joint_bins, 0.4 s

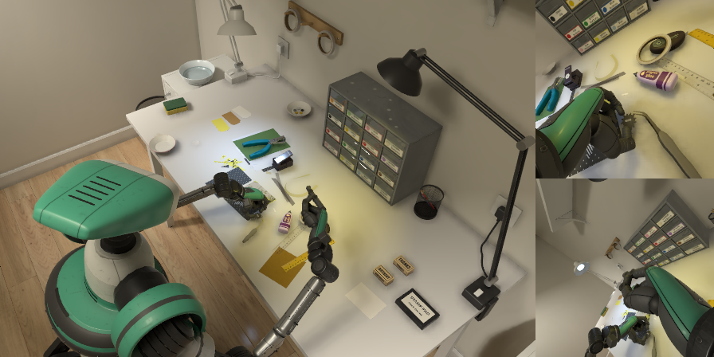R joints 34 14 -7 101 89 -58 35, 557 -29 271, -20 98 2, 98 20 4, 0, tips 33 78 94, 29 106 124, 5 40 64, -10 37 59, -22 37 54. L joints 26 25 -18 108 18 -77 33, 557 184 8, 1 -15 -99, -100 -10 1, 11, tips 17 -28 107, 17 -65 108, 6 -44 67, -10 -41 59, -21 -40 54. Torso joints 190. Camera -10 -714 1280, 39 58 -72, 83 -56 0

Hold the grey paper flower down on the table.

127 128 128 129 128 128 128 0 128 128 128 128 128 128 128 128 128 128 128 128 128 128 128 130 143 138 140 165 125 96 25 128 128 128 128 128 128 128 128 128 128 128 128 128 128 128 128
